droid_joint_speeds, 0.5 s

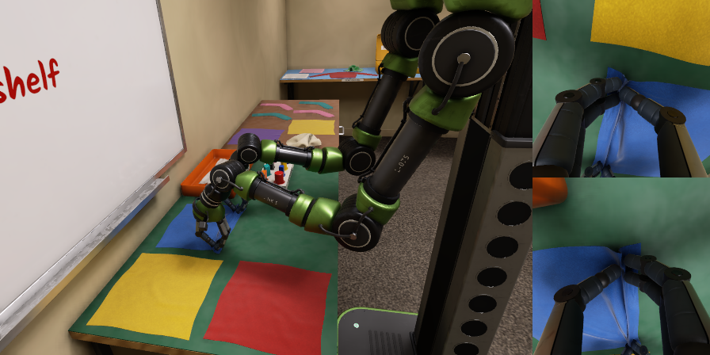R joints -16 14 92 -13 -69 -160, 594 -98 17, -2 0 -100, -100 7 2, 3, tips 0 -9 143, 12 12 146, -12 10 145. L joints -16 15 91 -13 -69 -160, 603 97 17, -2 0 -100, 100 6 -2, 0, tips 0 6 143, 12 -8 145, -12 -8 145. Torso joints 599. Base. Camera 273 802 614, 20 -87 -46, -98 -20 -6

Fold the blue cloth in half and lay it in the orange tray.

[-0.01, 0.01, 0.13, -0.01, -0.07, -0.02, 1.00, 0.000, 0.000, 0.000, 0.000, 0.000, 0.000, 0.000, 0.000, 0.000, -0.02, 0.00, 0.14, -0.04, -0.06, -0.01, 1.00, 0.000, 0.000, 0.000, 0.000, 0.000, 0.000, 0.000, 0.000, 0.000, 0.000, 0.000, 0.000, 0.000]
